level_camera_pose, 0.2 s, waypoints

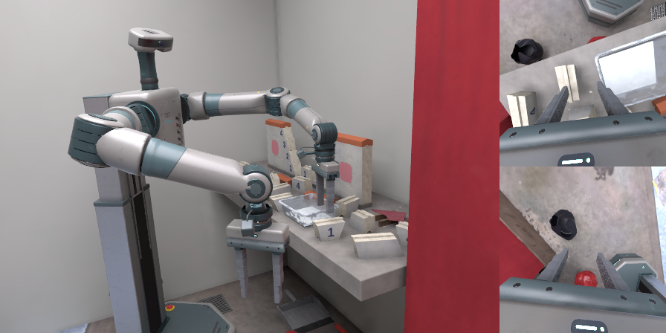R -6 493 768, 0 100 0, -93 0 36, 67. L 234 489 1282, -1 100 1, -24 -1 97, 68. Base. Camera 592, -2 25 97, 100 6 0
R499623442500600500407500536067 L559622571499600501476499597068 B500500500

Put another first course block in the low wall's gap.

L559624561500600501478500598068
